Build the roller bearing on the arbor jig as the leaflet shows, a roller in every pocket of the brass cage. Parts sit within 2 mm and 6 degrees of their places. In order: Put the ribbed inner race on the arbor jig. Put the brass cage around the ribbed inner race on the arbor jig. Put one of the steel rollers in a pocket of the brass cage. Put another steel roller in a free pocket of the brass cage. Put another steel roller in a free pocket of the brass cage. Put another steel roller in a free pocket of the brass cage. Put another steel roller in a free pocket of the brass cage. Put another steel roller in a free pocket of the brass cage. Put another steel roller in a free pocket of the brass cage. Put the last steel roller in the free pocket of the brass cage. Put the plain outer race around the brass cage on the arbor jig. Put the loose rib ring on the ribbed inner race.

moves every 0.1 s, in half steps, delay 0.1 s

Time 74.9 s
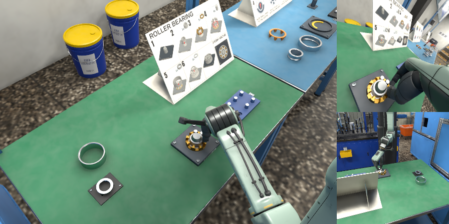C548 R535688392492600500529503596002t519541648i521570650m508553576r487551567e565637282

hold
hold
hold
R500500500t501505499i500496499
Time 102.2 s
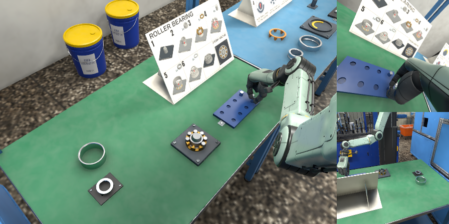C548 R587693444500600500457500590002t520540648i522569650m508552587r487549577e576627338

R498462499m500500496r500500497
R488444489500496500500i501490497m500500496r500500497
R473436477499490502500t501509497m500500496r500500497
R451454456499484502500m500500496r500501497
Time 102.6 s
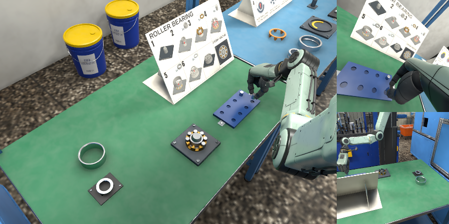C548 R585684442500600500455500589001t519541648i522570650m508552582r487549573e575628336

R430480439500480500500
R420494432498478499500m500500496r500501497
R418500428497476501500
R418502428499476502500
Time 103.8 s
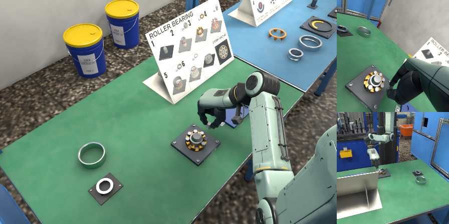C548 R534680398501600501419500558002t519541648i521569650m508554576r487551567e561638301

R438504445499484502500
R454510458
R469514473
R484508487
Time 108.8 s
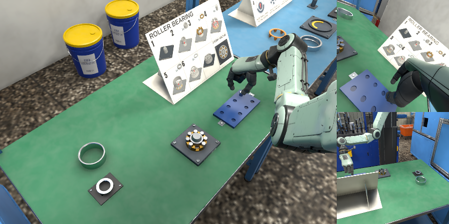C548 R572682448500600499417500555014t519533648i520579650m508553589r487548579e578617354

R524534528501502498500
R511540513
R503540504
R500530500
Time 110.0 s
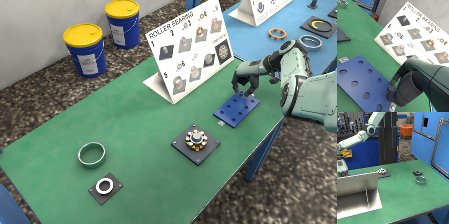C548 R577693453500600500417500556009t519536648i521576651m508553589r487548579e581610362

Rt500504500i501493500
Ri501493500
Rt500501500i500497499
Rt501503499i501495498
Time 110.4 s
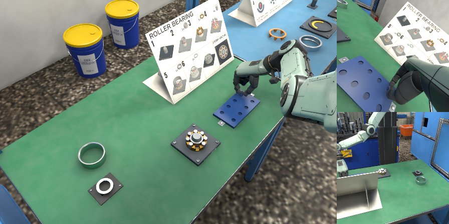C548 R577693453500600500417500556003t519539649i521570651m508553589r487548579e581610362

Rt501507498i501492497m500500497r500500497
Rt501511497i502490497m500500496r500500496
R500496500
R500478500i502490497m500500496r500500497
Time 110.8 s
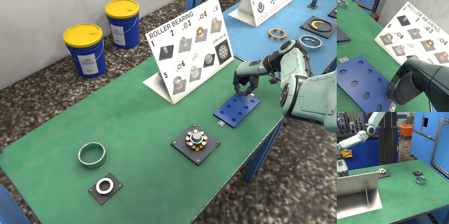C548 R577693453500600500417500556002t519539648i522568650m508553586r487548576e581610362

R497458496m500500496r500500497
R490444488500498500500m500500496r500500497
R480442474500494500500m500500496r500501497
R464458452500492500500t502510497m500500496r500501497
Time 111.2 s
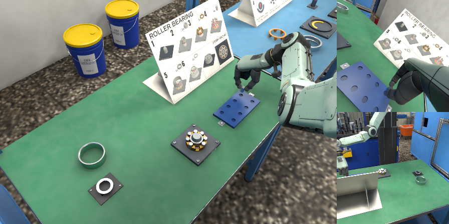C548 R575683451501600500417500555002t519540648i522568650m508553581r487548573e579614358

R450480431499492502500
R442494420499490502500m500500497r500501497
R439500417497488501500
R438504416497490501500
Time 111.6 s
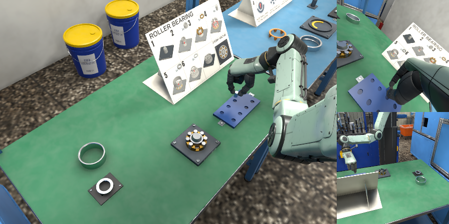C548 R564679436500600501413500549002t519540648i522568650m508553577r487550569e573625344

R438504416499490502500m500501499r499502499
R438502416497488501500
R436502415497488501500
R438504416499490502500
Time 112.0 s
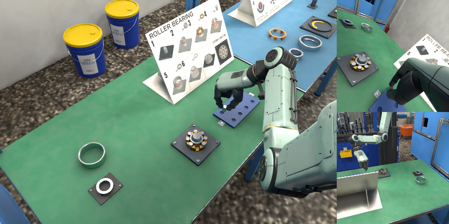C548 R551679417501600501409500542002t519540648i522568650m508554576r486552568e566633327

R439502414499490502500
R439502414497490501500
R439502417497490501500
R444502426499490502500
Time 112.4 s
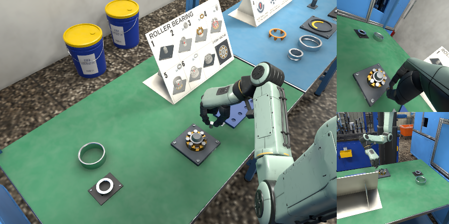C548 R537680398501600500406501535002t519540648i522568650m508554576r486552568e562637310

R453504435499492502500
R465510450
R476514467
R486510484
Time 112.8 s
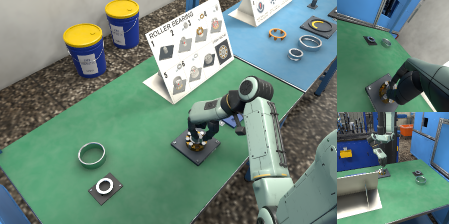C548 R527681385501600500405500531002t519540648i522568650m508554576r486552568e560638297

hold
hold
R500500500
hold
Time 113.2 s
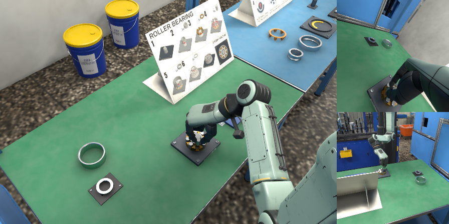C548 R526682384500600500405500531002t519540648i522568650m508554576r486552568e560638295

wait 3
R500506496509498500500
R502512492515498501500
R501514494511500501500
R499514497
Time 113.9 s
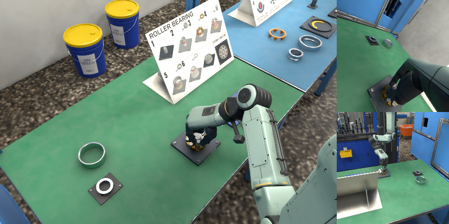C548 R526683383500600506405498530002t519540648i522568650m508554576r486552568e561638291

R500512504
R501510507t503510498i501490497
R500510504
R500510500
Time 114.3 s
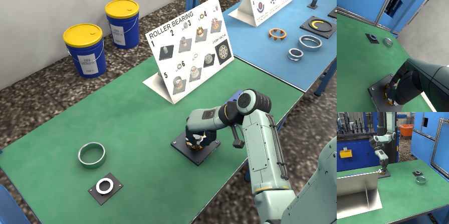C548 R526686384499600507405497530002t520540648i522568650m508554576r486552568e561638290

R500506500503500499500
R500502500
hold
hold
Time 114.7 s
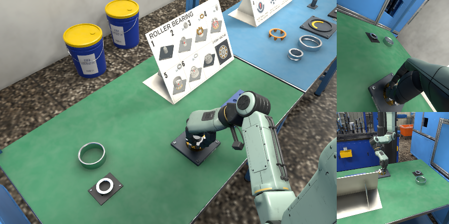C548 R526687384500600508405497530002t521540649i522568651m508554576r486552568e561638289

R500488500
R500474500500502500500
R504460505497506501500
R514454512497512501500t500510497
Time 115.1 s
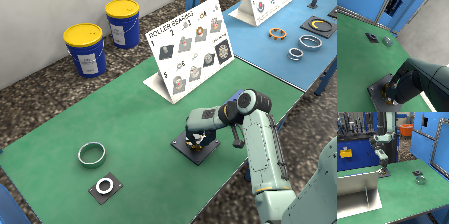C548 R526685384500600508405497531002t521540649i522569651m508554576r486552568e561638289

R541468530497518501500
R563490548496524500500
R574502556493526501500
R577506560495526502500
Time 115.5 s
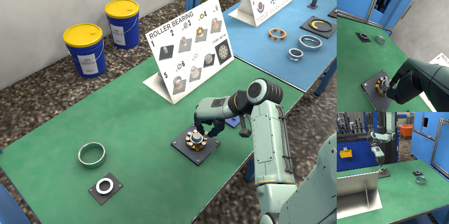C548 R537678392500600505411498546002t521540649i522569651m508554576r486552568e561638297

R574516556496526500500
R566530547496526498500
R544548532496524498500
R520560517496520498500
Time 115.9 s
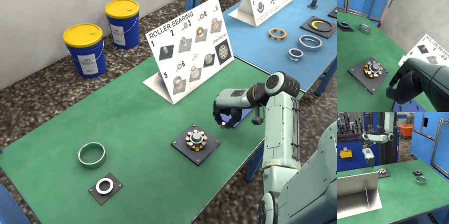C548 R552683403499600501422499562002t520540649i522569651m508554576r486552568e562638304

R506554505499512497500
R500540500501504498500
R499526497
R499514497
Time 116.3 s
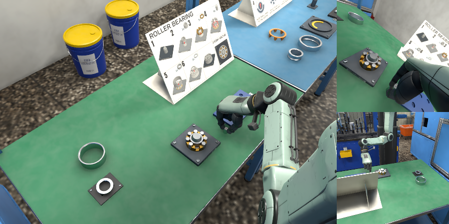C548 R554694405500600499427500568002t520540649i522569651m508554576r486552568e562638304

R498508499
R498508499
R500510500
R500512500
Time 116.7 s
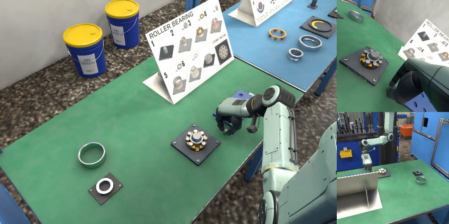C548 R554695404500600500427500568002t520540649i522569651m508554576r486552568e562638303

hold
hold
hold
R500500500
hold
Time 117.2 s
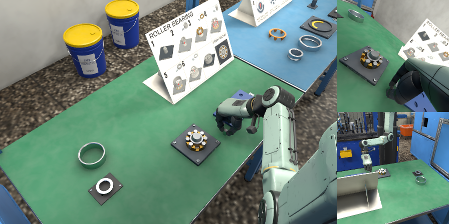C548 R554695404500600500427500568002t520540649i522568651m508554576r486552568e562638303

hold
hold
R500500500
hold
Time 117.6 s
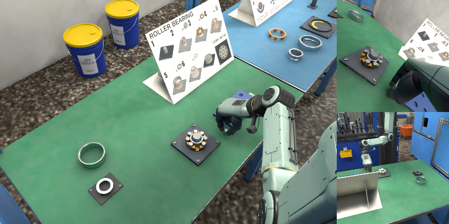C548 R554695404500600500427500568002t520540649i522568651m508554576r486552568e562638303

hold
hold
Rt500510497
Rt500505499i501495499
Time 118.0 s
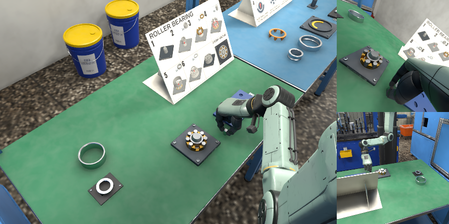C548 R554695404500600500427500568002t520540649i522568651m508554576r486552568e562638303

Rt501500500i500499500
Rt500499500i500501500
Rt500499500
Rt500499500i500501500
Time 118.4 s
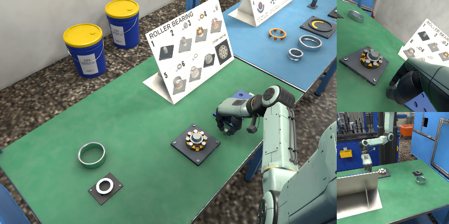C548 R554695404500600500427500568004t520538649i522569651m508554576r486552568e562638303

Ri500501500
Rt500495499i499505499m500500501r500500501
Rt500493500i499509499m500501504r500498505
Rt500494500m500498508r500499506
Rt499498500i499505500m500496507r500499506
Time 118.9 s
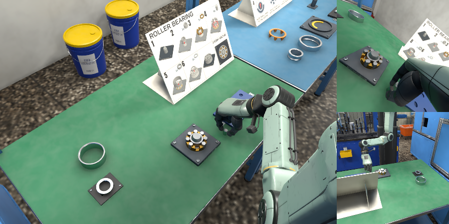C548 R554695404500600500427500568011t520534648i521574650m508554577r486551569e562638303

Rt499501500m500499507r501499506
Rt500502500m499500506r501498505
R500492500500498500500t500502500m499502504r501498504
R498480499500496500500m500500503
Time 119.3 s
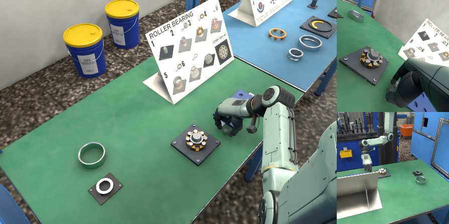C548 R554695404500600500426500568014t520533649i520579650m508552588r487549578e562638304

R500462500500492500500
R503448499500486500500m500500501r500500501
R508454502500486500500
R513480505500490500500
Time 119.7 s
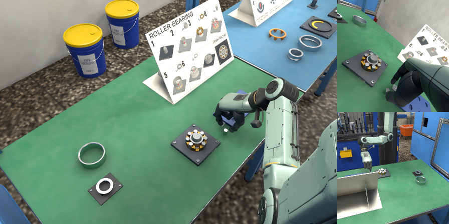C548 R554686404500600501421500562013t520534649i520579650m508552589r487548579e563637306

R513498505
R506502501497498501500
hold
hold
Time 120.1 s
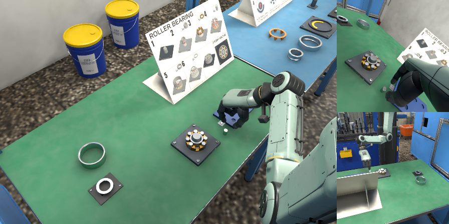C548 R556685405500600500419500559013t520534649i520579650m508552589r487548580e564637308

hold
hold
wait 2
R495512497
R491526495
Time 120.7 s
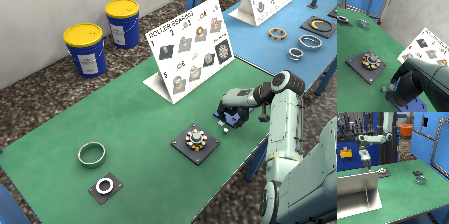C548 R556685405500600500419500559013t520534649i520579650m508552589r487548580e564637308

R491534495
R493534496
R496530498
R500520500
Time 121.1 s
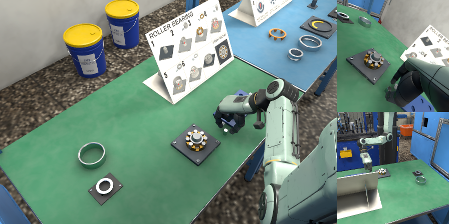C548 R554693404500600499419500559013t520534649i520579650m508552589r487548580e563637307

R500510500
hold
hold
hold
Rt500503500i500497500
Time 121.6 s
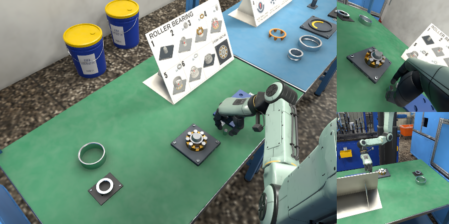C548 R554695404500600500419500559013t520534649i520579650m508552589r487548580e563637307

Rt500504500i501495500
Rt500504500
Rt500504500i501495500
Rt500504500i500495500
Rt500504500
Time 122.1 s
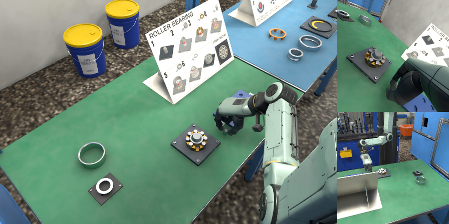C548 R554695404500600500419500559006t520538649i521574650m508552589r487548580e563637307

Rt499504500i500495500
Rt499501499i500498499
Rt500504498i501494498m500500498r500500498
Rt501508497i501491497m500500496r500500496
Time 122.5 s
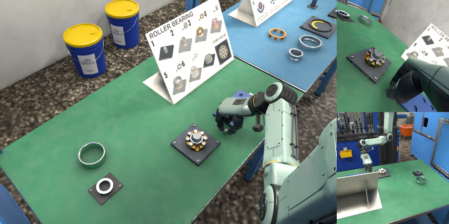C548 R554694404500600500419500559002t519540649i521571651m508552589r487548580e563637307

R500492500i501492498
R500474500t501509498m500500496r500500496
R496454495500494500500m500500496r500500497
R488440492500486500500t501510498i501492497m500500496r500500497
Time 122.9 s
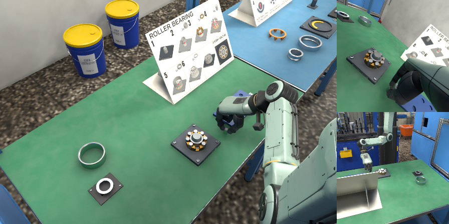C548 R554692404500600500419500559001t519541648i521570650m508553585r487548576e563637307

R470444480500482500500i502491497m500500496r500500497
R446460461500478500500m500500496r500501497
R428478447500476500500t502509497r500501497
R423492444497476501500i501491497m500500497r500501497
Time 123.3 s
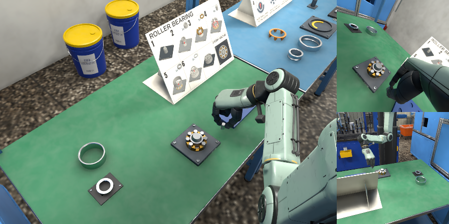C548 R545680398501600501411500546001t519541649i522570650m508553580r487549571e561638303

R428502447497478501500m500501497
R438504454499480502500r499501498
R451508464499486502500
R466512474499492502500
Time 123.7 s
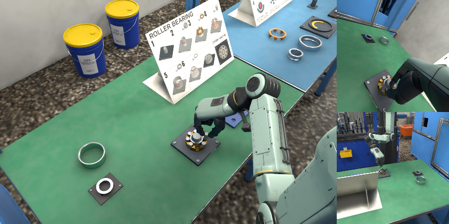C548 R532680388501600500405501532001t520541648i522570650m508554577r487550569e560638298

R481512485m500500499r500502499
R491506495
hold
hold
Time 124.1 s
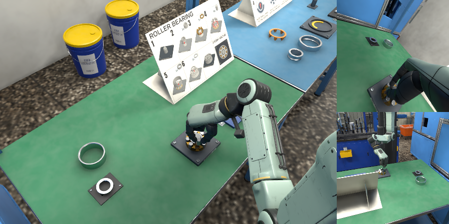C548 R527682384500600500404500529002t520541648i522570650m508554576r486552567e560638295

hold
hold
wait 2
R500506496509500500500
R498512490515500501500
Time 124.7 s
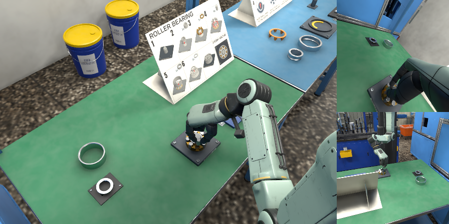C548 R527682384500600500404500529002t520541648i522570650m508554576r486552567e560638295

R498514490512500502500
R499514497
R500512504
R501510507
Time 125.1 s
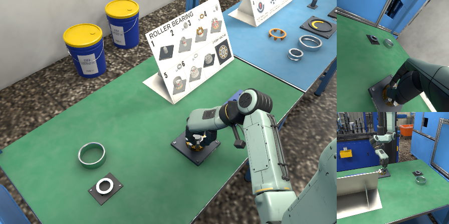C548 R526685383499600508404497529002t520541648i522570650m508554576r486552567e561638289

R500510504
R500510500
R500506500
hold
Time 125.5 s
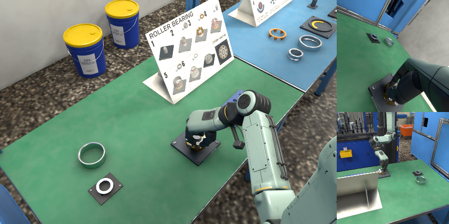C548 R526687384499600508404497529002t520541648i522570650m508554576r486552567e561638290

hold
hold
hold
hold
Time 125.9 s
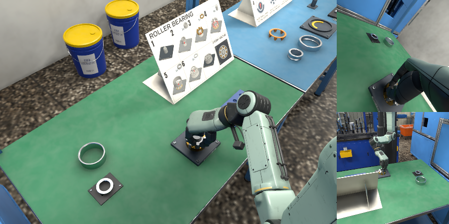C548 R526687384499600508404497529002t520541648i522570650m508554576r486552567e561638290

R500502500t501505499i500496499
Rt501500500i500499500
Rt500499500i500501500
hold
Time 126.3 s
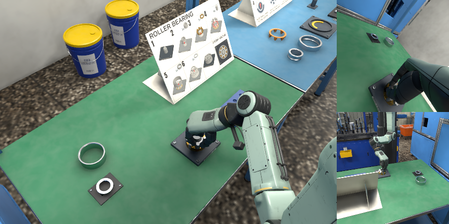C548 R526688384499600508404497529003t520540648i521570650m508554576r486552567e561638290

Rt500499500i500501500
Ri500502500
hold
Rm500500501r500500501
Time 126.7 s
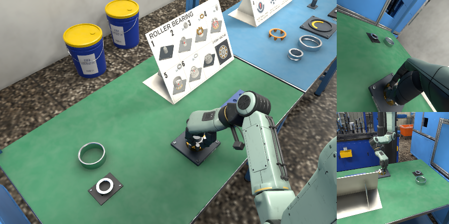C548 R526688384499600508404497529004t520539648i522571650m508554576r486552567e561638290

R500490500
R500474500
R502460510498500499500i499502500m500498504r500498504
R503450524496500500500t499499500m500499504r500497508
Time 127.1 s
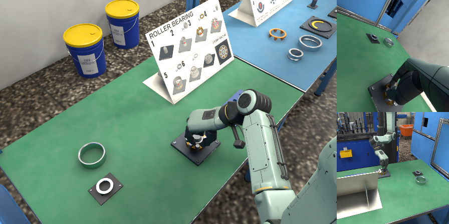C548 R526685384499600508404497529005t520539648i522573650m508554576r486552568e561638290

R508456540494500499500m500499509r500497508
R512478556491500500500r500499506
R511494557489500499500r500499504
R510498546m500500503r500500503
